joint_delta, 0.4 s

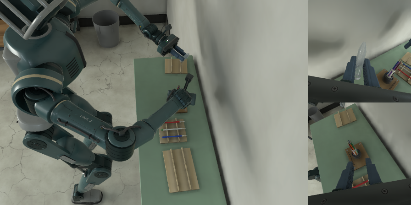R joints 85 38 -98 85 -65 44 -42, 549 -67 159, 15 64 -75, 97 -24 -2, 28. L joints 79 56 -110 95 -104 -14 3, 589 175 161, 70 -67 -25, -69 -72 -2, 17. Torso joints 374. Base. Camera 374 -865 1154, 4 61 -79, 100 -7 0

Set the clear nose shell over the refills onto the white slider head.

R500500500500500500500500 L360486629551881354059495 B500500500
